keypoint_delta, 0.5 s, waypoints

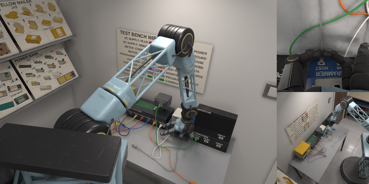R 287 952 1014, -2 98 20, -91 -10 41, 0, tips 0 -13 158, 30 119 162, 0 6 160, -30 125 156. Base. Camera 975, 1 52 86, 100 -2 0

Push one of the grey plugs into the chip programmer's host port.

R503503506500499502500499502t500511493i500505495m500482487r500500500 B500500500
